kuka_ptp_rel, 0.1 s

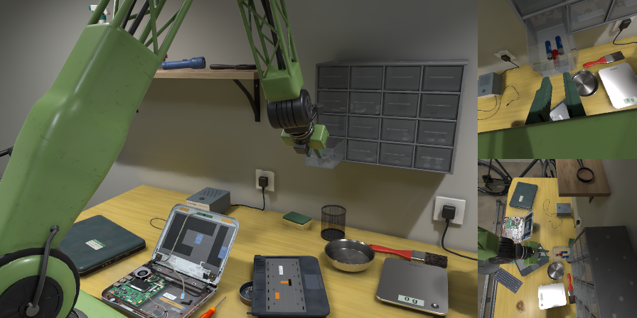R joints 9 32 126 157 28 11, 850 -77 355, 75 7 -66, 10 -100 0, 22. Torso joints 733. Base. Camera -112 -528 667, 76 58 -29, 59 -81 -4

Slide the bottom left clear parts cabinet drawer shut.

PTP_REL {A1 -0.15, A2 0.47, A3 -0.96, A4 -0.22, A5 -0.41, A6 0.47}
